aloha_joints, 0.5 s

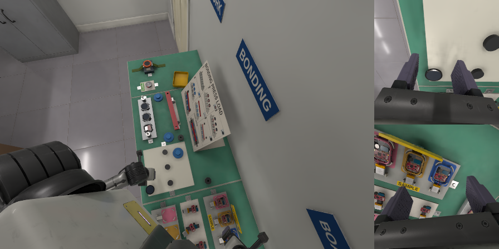R joints -44 2 3 139 0 -85 4, 160 -264 117, 18 -6 -98, -7 -100 5, 94. L joints -46 16 -15 130 -1 -82 66, 92 209 55, 0 0 -100, 69 -72 0, 58. Torso joints 622. Base. Head 41 69. Camera 202 37 845, 27 24 -93, 65 -76 0
[-0.808, 0.277, -0.270, 2.265, -0.011, -1.424, 1.149, 0.62, -0.768, 0.041, 0.049, 2.426, 0.001, -1.483, 0.062, 1.00, 0.622, 0.000, 0.000, 0.000, 0.713, 1.199]

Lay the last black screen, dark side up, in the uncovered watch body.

[-0.883, 0.198, -0.394, 2.188, -0.186, -1.311, 1.212, 0.62, -0.768, 0.041, 0.049, 2.425, 0.002, -1.481, 0.062, 1.00, 0.622, 0.000, 0.000, 0.000, 0.712, 1.199]
